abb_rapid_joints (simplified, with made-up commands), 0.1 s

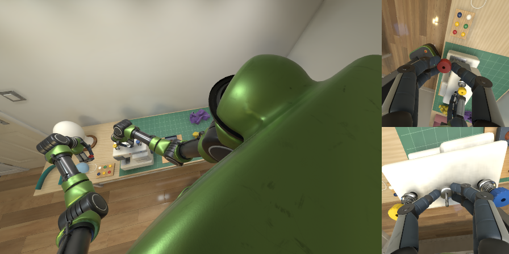R joints -12 23 70 23 -61 141, 644 -63 1008, -1 -1 -100, -70 -71 2, 19, tips 0 -18 144, 12 17 146, -12 19 146. L joints -8 38 61 13 -73 154, 704 123 1090, -17 10 -98, 82 -54 -19, 18, tips 0 18 145, 12 -17 145, -12 -17 146. Torso joints 841. Base. Camera 79 -54 1832, 33 -41 -85, -78 -62 0
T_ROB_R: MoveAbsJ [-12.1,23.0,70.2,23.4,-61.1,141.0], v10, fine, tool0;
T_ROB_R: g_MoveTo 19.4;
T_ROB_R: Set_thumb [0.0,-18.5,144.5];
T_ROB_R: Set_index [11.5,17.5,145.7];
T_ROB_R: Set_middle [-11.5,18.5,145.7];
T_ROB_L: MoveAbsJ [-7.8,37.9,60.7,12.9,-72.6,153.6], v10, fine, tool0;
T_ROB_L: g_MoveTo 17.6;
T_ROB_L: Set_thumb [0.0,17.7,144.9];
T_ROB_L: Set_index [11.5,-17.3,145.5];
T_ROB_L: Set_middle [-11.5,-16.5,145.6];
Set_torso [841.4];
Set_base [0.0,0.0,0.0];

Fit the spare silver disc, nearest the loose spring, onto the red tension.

T_ROB_R: MoveAbsJ [-12.0,23.0,70.1,23.5,-61.2,140.9], v10, fine, tool0;
T_ROB_R: g_MoveTo 4.5;
T_ROB_R: Set_thumb [0.0,-8.5,141.5];
T_ROB_R: Set_index [11.5,8.5,142.7];
T_ROB_R: Set_middle [-11.5,10.5,142.7];
T_ROB_L: g_MoveTo 2.1;
T_ROB_L: Set_thumb [0.0,3.5,139.3];
T_ROB_L: Set_index [11.5,-4.6,140.7];
T_ROB_L: Set_middle [-11.5,-7.3,142.7];
